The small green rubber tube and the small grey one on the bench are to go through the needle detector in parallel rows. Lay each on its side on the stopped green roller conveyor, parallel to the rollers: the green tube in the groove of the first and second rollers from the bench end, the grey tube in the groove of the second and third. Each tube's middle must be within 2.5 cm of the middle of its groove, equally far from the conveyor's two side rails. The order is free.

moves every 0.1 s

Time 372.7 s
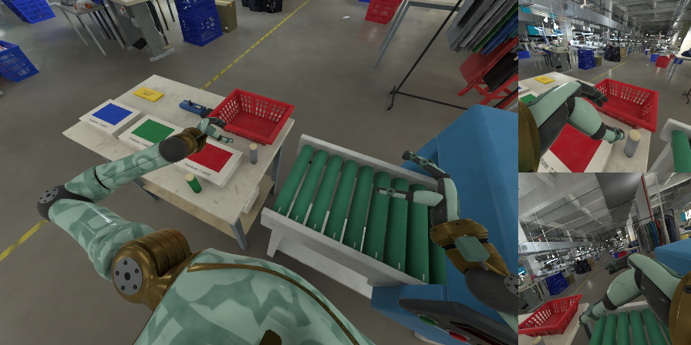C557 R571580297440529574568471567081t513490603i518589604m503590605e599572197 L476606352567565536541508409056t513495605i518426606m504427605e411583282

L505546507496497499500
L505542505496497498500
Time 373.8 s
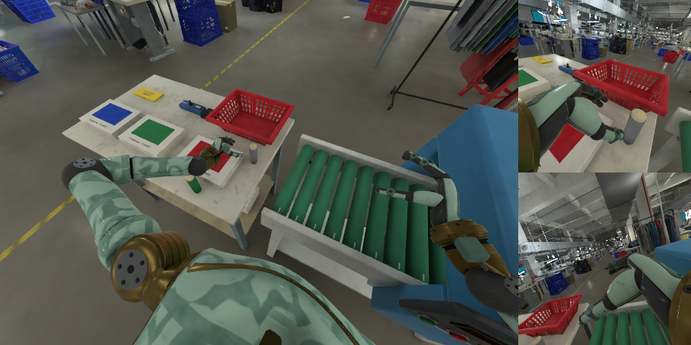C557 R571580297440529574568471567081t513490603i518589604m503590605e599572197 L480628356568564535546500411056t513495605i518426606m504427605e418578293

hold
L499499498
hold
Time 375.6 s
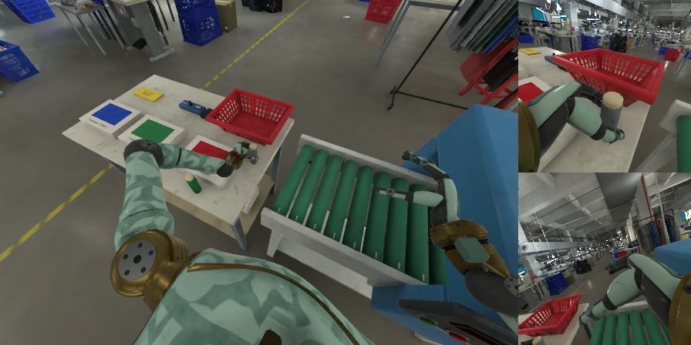C557 R571580297440529574568471567081t513490603i518589604m503590605e599572197 L495642363568565535547499412056t513495605i518426606m504427605e438581308

Lm500501500
Lt500491500i500508500m500509500
Lt500489500i500511500m500512500
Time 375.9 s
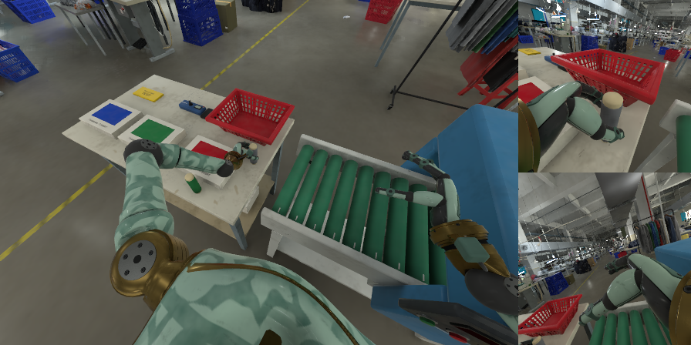C557 R571580297440529574568471567081t513490603i518589604m503590605e599572197 L495642363568565535547499412049t513492605i518430606m504431605e438581308

Lt500489500i500510500m500512500
Lt500490500i500512500m500512500
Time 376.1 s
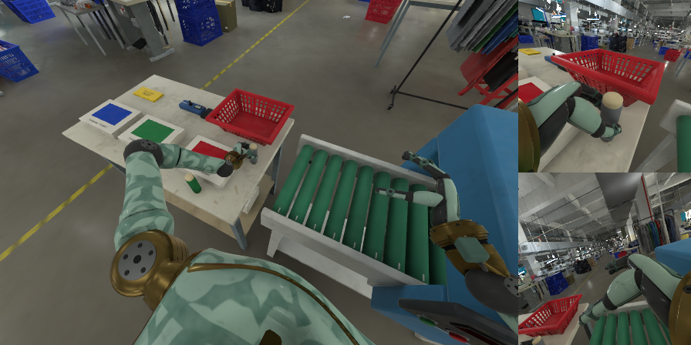C557 R571580297440529574568471567081t513490603i518589604m503590605e599572197 L495642363568565535547499412035t513485605i518436606m504438605e438581308

Lt500490500i500506500m500505500
Lt500495500i500507500m500505500
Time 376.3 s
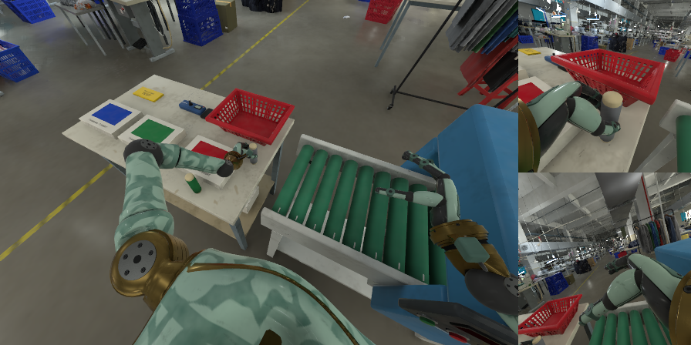C557 R571580297440529574568471567081t513490603i518589604m503590605e599572197 L495642363568565535547499412028t513482605i518441606m504441606e438581308

Lt500495499i500504499m500503499
Lt501485495i500511496m500507497
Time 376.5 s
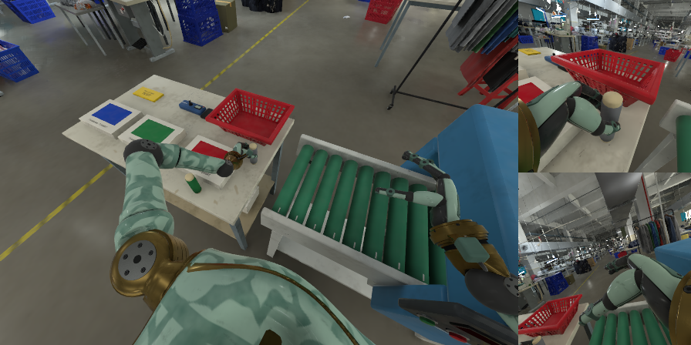C557 R571580297440529574568471567081t513490603i518589604m503590605e599572197 L495642363567565535547500412027t513482605i518442606m503442606e438581308

Lt502475491i499516494m500509496
hold
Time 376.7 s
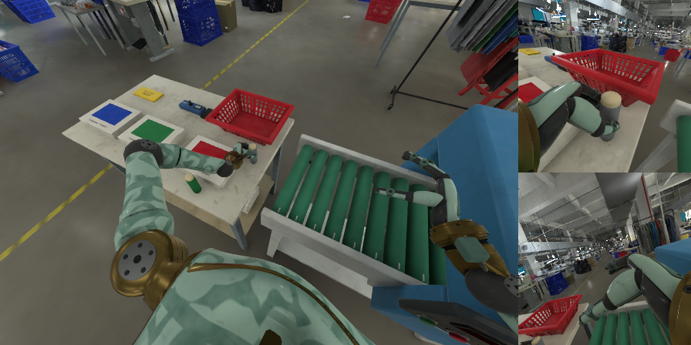C557 R571580297440529574568471567081t513490603i518589604m503590605e599572197 L495642363567565535547499412024t513480604i518444605m503443605e438581308

L499498499t502481495i499512497m500508498
L499494499
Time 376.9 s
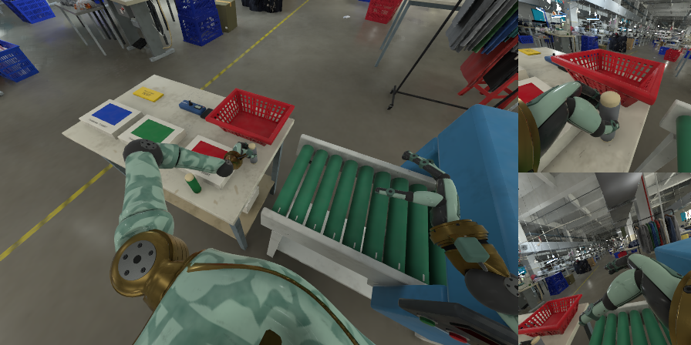C557 R571580297440529574568471567081t513490603i518589604m503590605e599572197 L495642363567565535547500412024t513480604i517444605m503443605e438580308

L501490497503502501500
L502487495506505503500t501482495
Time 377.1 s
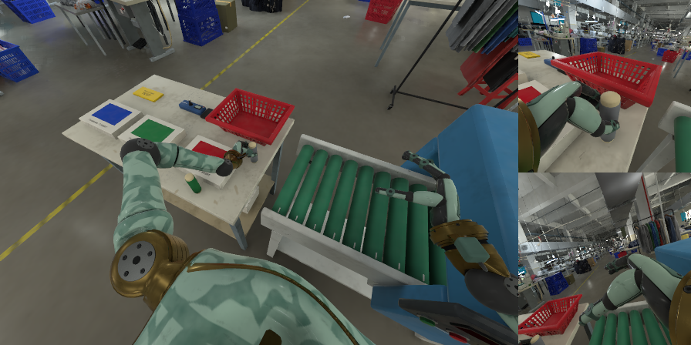C557 R571580297440529574568471567081t513490603i518589604m503590605e599572197 L495639362567565536545503411024t513480604i517444605m503443605e437580308

L504486492509507506500
L507486487512509508500t501483496i500511497m501507498
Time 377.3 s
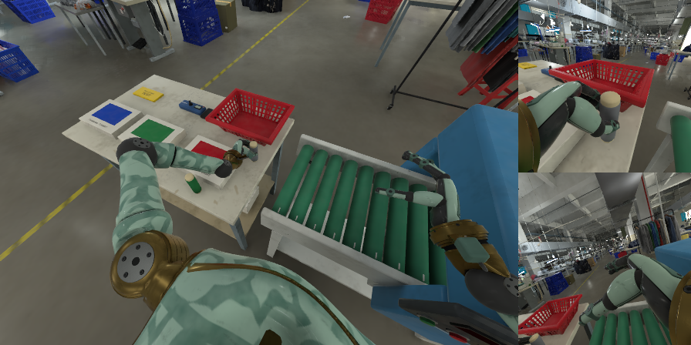C557 R571580297440529574568471567081t513490603i518589604m503590605e599572197 L496636361566565537539512409024t513480604i517444605m503443605e436579307

L511488484513511508500t501484496i500510497
L513492483513511508500e502505500
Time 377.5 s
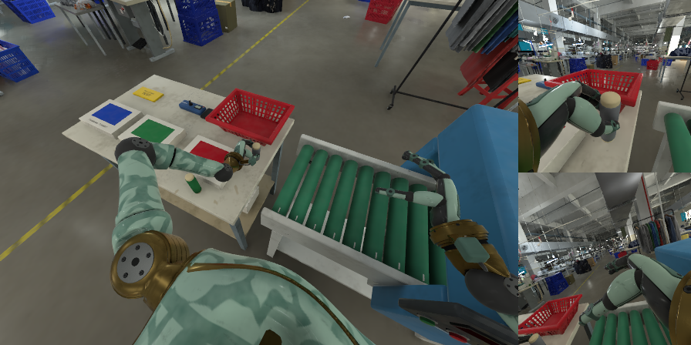C557 R571580297440529574568471567081t513490603i518589604m503590605e599572197 L499634357565566538530524408024t513481604i518444605m503443606e436578307

L514496482513511509500t500485496i500509498m500506498
L515497482513511509500
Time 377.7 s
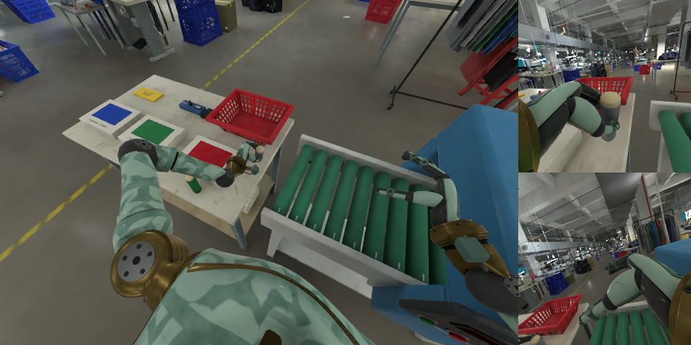C557 R571580297440529574568471567081t513490603i518589604m503590605e599572197 L502633353563567539520535409024t513481604i518444605m503443606e436580307

L517499483512511508500
L517500484512511508500t501485496
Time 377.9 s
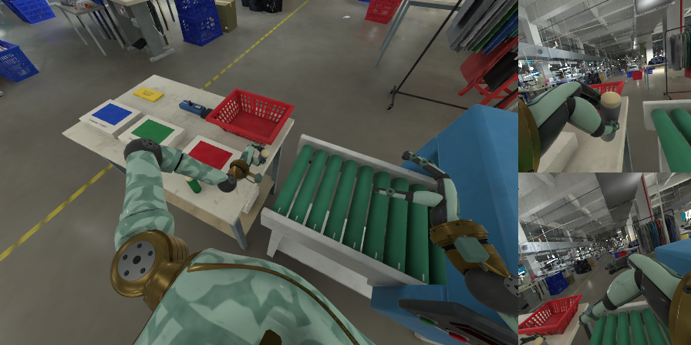C557 R571580297440529574568471567081t513490603i518589604m503590605e599572197 L506633350562567541510544411024t512481604i518444605m503443606e438580309

L518501484512512509500
L518501485512512510500
